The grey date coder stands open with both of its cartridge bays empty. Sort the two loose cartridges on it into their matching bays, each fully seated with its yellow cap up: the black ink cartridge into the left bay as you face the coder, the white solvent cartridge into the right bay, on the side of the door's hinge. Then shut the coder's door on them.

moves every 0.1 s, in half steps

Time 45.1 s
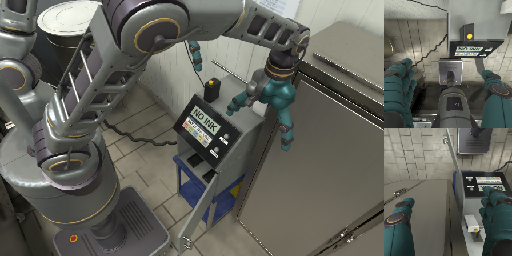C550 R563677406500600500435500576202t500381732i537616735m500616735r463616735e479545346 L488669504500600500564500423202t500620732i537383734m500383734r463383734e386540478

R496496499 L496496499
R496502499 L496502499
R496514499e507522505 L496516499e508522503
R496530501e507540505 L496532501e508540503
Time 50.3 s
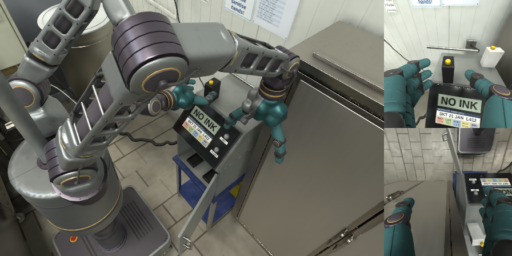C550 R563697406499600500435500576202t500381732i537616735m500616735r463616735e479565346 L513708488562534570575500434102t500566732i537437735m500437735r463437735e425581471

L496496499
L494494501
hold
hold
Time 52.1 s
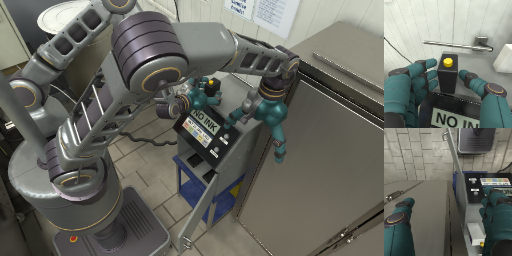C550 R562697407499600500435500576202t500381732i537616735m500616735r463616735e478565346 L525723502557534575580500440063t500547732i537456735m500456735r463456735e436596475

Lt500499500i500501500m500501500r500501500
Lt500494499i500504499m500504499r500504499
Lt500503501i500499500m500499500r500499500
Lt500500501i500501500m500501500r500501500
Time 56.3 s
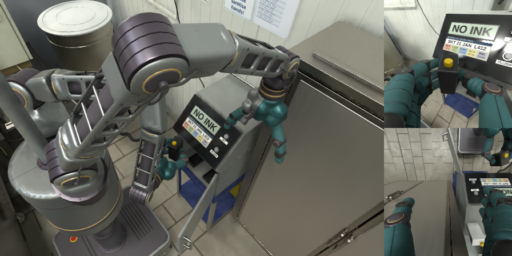C550 R563697406499600500435500576202t500381732i537616735m500616735r463616735e479565346 L479774441533536587593502464044t500540731i537468734m500467734r463466734e464643413

L471594490494506501500
L484588502494508501500
L498582518496510501500e504570503
L510576532496512501500
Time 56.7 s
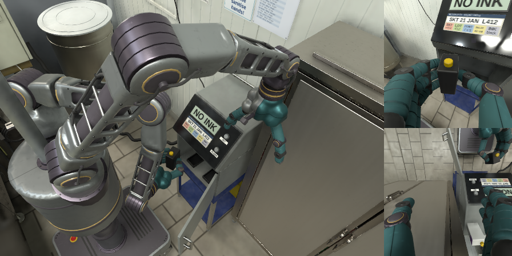C550 R563697406499600500435500576202t500381732i537616735m500616735r463616735e478565346 L477794441537537586592502460044t500540731i537468734m500467734r463466734e465661408

L526570548496516499500
L538564560498518500500
L545562567498518500500
L547560569498520500500
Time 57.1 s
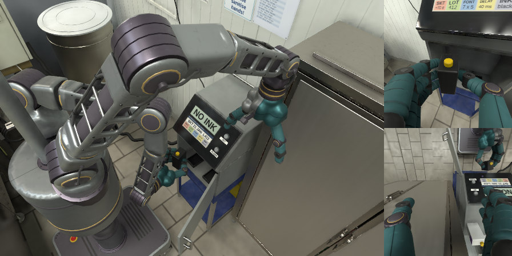C550 R562697406499600500435500576202t500381732i537616735m500616735r463616735e478565346 L485810453546536581587502450044t500540731i537468734m500467734r463466734e465674411

L549560571498520498500e501548553
L549558571498520498500
L549558571498520500500
L545556567498520500500
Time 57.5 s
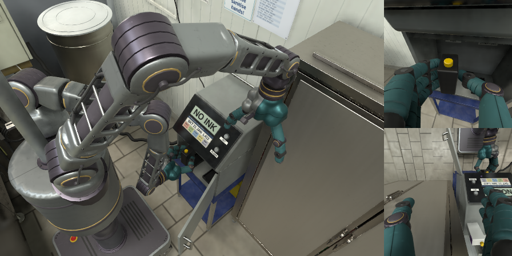C550 R563697407499600500435500576202t500381732i537616735m500616735r463616735e478565346 L497825469557534575579501439044t500540731i537468734m500467734r463466734e464686419

L538546558498516500500
L532536547498512500500
L522522533498510500500
L511510520
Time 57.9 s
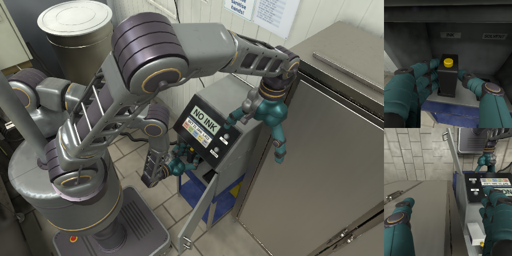C550 R563697406499600500435500576202t500381732i537616735m500616735r463616735e478565346 L505834479564533569573501431044t500540731i537468734m500467734r463466734e463695424

L505500509
hold
hold
hold
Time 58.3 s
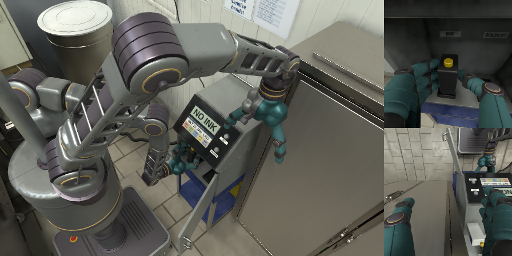C550 R563697406499600500435500576202t500381732i537616735m500616735r463616735e478565346 L506835480565534568572501431044t500540731i537468734m500467734r463466734e463695425

hold
hold
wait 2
L500498502
L503504506
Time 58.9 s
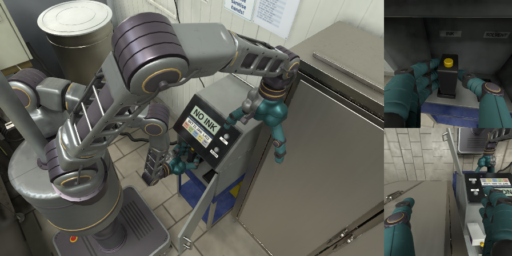C550 R563697406499600500435500576202t500381732i537616735m500616735r463616735e478565346 L506835480565534568572501431044t500540731i537468734m500467734r463466734e463695425

L506512513
L508518515e494522503
L508520515e492526501
L504520513
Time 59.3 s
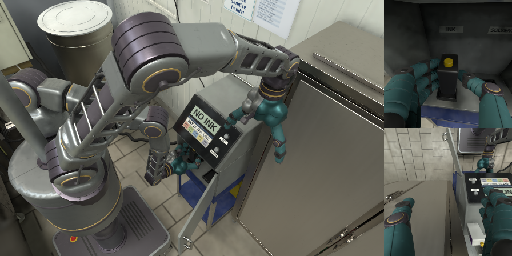C550 R563697406499600500435500576202t500381732i537616735m500616735r463616735e478565346 L509840483565533568572501431044t500540731i537468734m500467734r463466734e461700426

L501518506498500500500
L498518502
L496518499
L498516500e492522511
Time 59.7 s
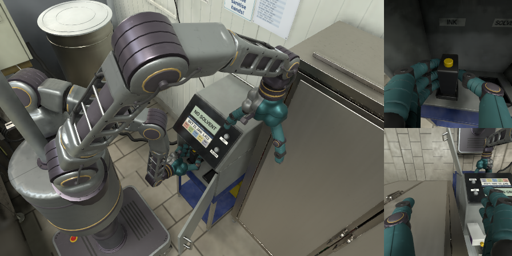C550 R563697406499600500435500576202t500381732i537616735m500616735r463616735e478565346 L509845484565534568573500431044t500540731i537468734m500467734r463466734e460705427

L498510500r500513496e495516520
L496504499e497510524
Le498506516
L498496500
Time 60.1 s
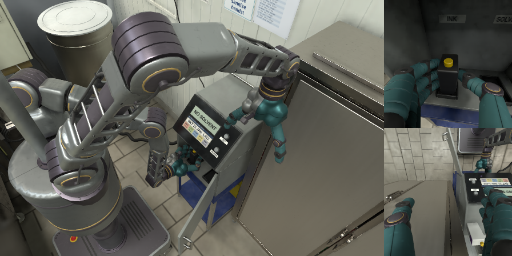C550 R563697407499600500435500576202t500381732i537616735m500616735r463616735e478565346 L509847484565534568573500431044t500540731i537468734m500467734r463466734e459707430

hold
hold
R493494505498496500500t500502500i500498500m500498500r500498500 Lt500484496i500509498m500508498r500509498
R490492511496492499500t500508500i500492500m500492500r500492500 L498494502t500495498i500503499m500503499r500503499
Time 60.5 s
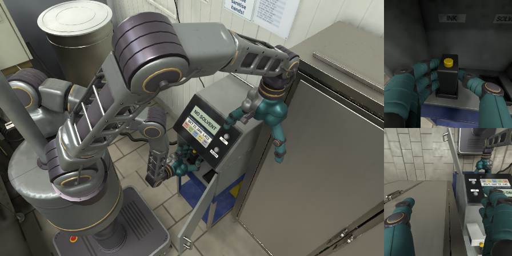C550 R562697407499600499434500575202t500382732i537615735m500615735r463615735e479565346 L509847484565534568572500431045t500540732i537468735m500467734r463466734e459707430

R485490522492486499500t500511500i500489500m500489500r500489500 L498492502t500501500i500499500m500499500r500499500
R480488531490480499500t500510500i500489500m500489500r500489500 L496492499t500501500r500499500
R474484543486474498500t500508499i500489499m500489499r500489499 L493492493t500501500i500498500m500498500r500498500
R471480547484470498500t500507499i500489499m500489499r500489499 L486492486t500502500i500498500m500498500r500498500
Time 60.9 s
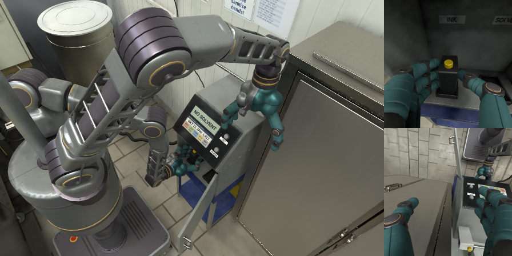C550 R558695414501600491422506562175t500395732i537598735m500598735r463598735e479565351 L508846483565534568572500431049t500542732i537466735m500465735r463464735e459706430

R469480548484468498500t500506500i500489500m500489500r500489500 L473490474t500505500i500493500m500492500r500492500
R469482548484468498500t500507500i500488500m500488500r500488500 L462488465t500510500i500486500m500487500r500488500
R469482548482468498500t500508500i500487500m500487500r500487500 L454484455t500507500m500489500r500490500
R471482549482468498500t500509500i500488500m500488500r500488500 L450480453498498500500i500493500m500494500r500495500
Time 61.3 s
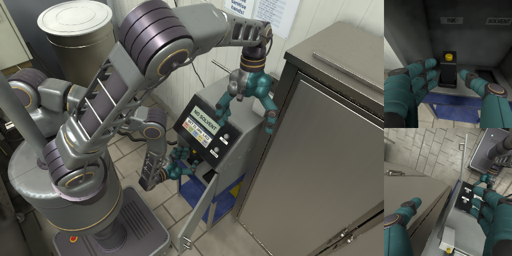C550 R553691424506598480409514540151t500404732i537583734m500583734r463583734e480566359 L500844475565535568572500431069t500550732i537453735m500453735r463453735e460704427

R473484551484468498500t500509499i500488500m500488500r500488500 L450474455494496501500
R479486552484468498500t500510499i500488500m500488500r500488500 L455466463487492504500e516452500
R488492555484470500500t500510500i500488500m500488500r500488500 L457458474481488509500
R498498558484470500500t500511500i500488500m500488500r500488500 L462450483474486511500
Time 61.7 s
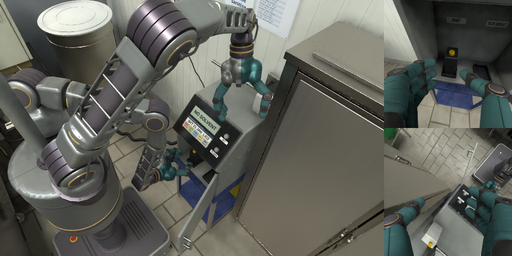C550 R550689435512595471403517515125t500415732i537568734m500568734r463568734e482568369 L490837468559546566576496436070t500551732i537452735m500452735r463452735e463693428

R511504564484468500500t500512500i500488500m500488500r500488500 L460448495472486512500
R523508568482468500500t500512500i500495500m500495500r500495500 L455452504472488514500
R533514571482470500500t500512500i500495500m500495500r500495500 L449458519473492517500
R541518572484470498500t500511500 L443464535475498517500
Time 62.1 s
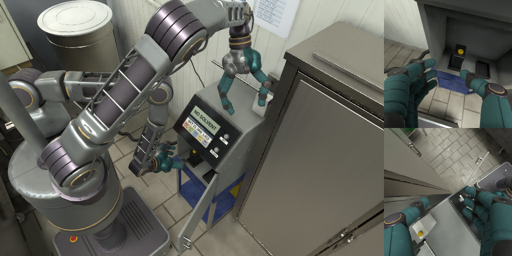C550 R557692449519591462402516489102t500429732i537559734m500559734r463559734e488577386 L480828469549565558581491442070t500551732i537452735m500452735r463452735e466670444

R544520573484468498500t500512500 L432472551478502515500
R544518573484468498500t500502500i500498500m500498500r500498500 L425478562480506515500e478430598
R544518575484468496500t500508499i500495499m500495499r500495499 L419482574480510515500e470436603
R546518573484466496500t500504500i500500501m500500501r500500501 L418484580481510518500
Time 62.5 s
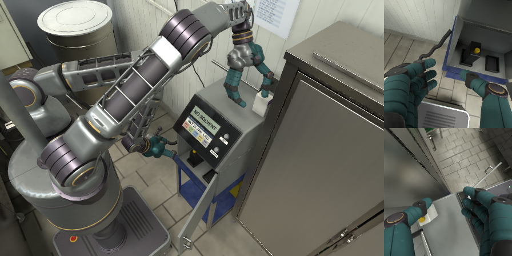C550 R566695463525586456406511468092t500436732i537556734m500556734r463556734e492591405 L467825480544577546579491439071t500551732i537452735m500452735r463452735e462655465

R546520573484466496500t500506500i500498500m500498500r500498500 L416488581481510518500
R547520571484466496500t500501500i500502500m500502500r500502500 L416486581481512518500e437440621
R545518571484468496500 L416486581479512517500e428436615
R543516567487470494500t500499500i500502500m500502500r500502500 L416486579479512517500e418438610
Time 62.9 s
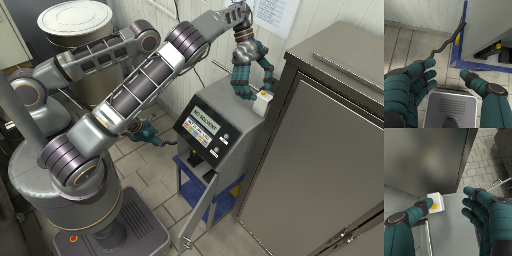C550 R578700481535581452418502444089t500440732i537557734m500557734r463557734e493608423 L447823499537589528573491433071t500551732i537452735m500452735r463452735e449643490

R537514556489472494500 L416488581481512518500
R528510542491476495500 L418486580481510518500
R520504527495484493500 L423486574481510518500
R512502514499490494500 L432488567484510516500e401456577
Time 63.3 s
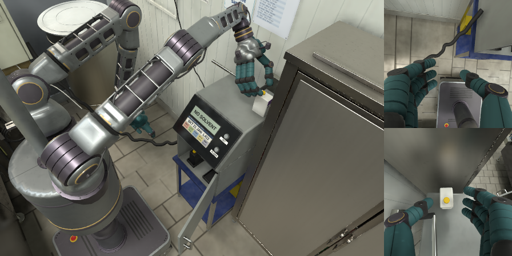C550 R584703489542577452426499433089t500440732i537557734m500557734r463557734e490621434 L431821515528595513568490428071t500551732i537452735m500452735r463452735e428631513

R508498503 L442490557486508512500e415468561
L456490544489506509500
L470490530493504507500
L482494516497502506500
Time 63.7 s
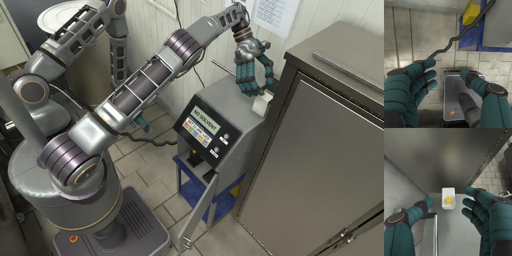C550 R584703490544576453427500432089t500440732i537557734m500557734r463557734e490621434 L422820524523597505566489425071t500551732i537452735m500452735r463452735e412625524

L493496507
hold
R499498496 L500496498500500500500
hold
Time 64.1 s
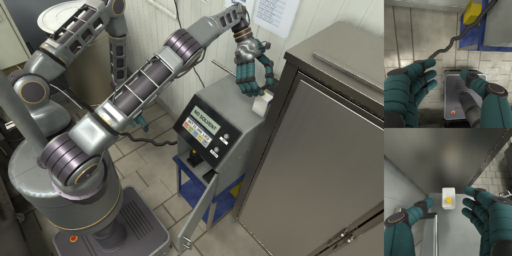C550 R584703490544576453427500432089t500440732i537557734m500557734r463557734e490621434 L422820524522597505565489425071t500551732i537452735m500452735r463452735e410624525

hold
R499496496
hold
R499496494 L501496496
R499494492 L501498494
hold
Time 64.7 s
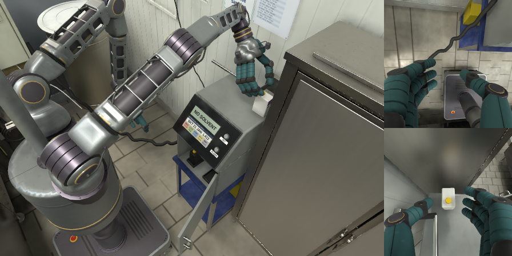C550 R585703490544576453427500432089t500440732i537557734m500557734r463557734e490620433 L422820524522597505566489425071t500551732i537452735m500452735r463452735e410624525

R499494494
hold
L500496498
R499498496t500503500i500497500m500497500r500497500
R499506492t500508500i500492500m500492500r500492500
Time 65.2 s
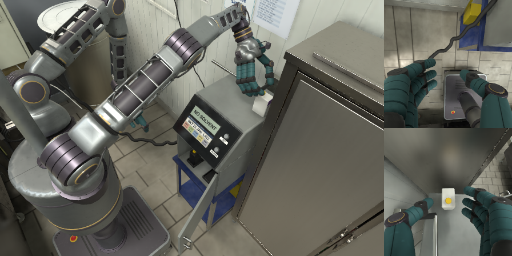C550 R584703490544577453427500432088t500440732i537557734m500557734r463557734e490620433 L422820524522597505566489425071t500551732i537452735m500452735r463452735e410624524

R502518488500498500500t500512500i500488500m500488500r500488500
R504534484t500512500i500488500m500488500r500488500
R506546483t500503500i500499500m500499500r500499500
R507552481t500510498i500495499m500495499r500495499
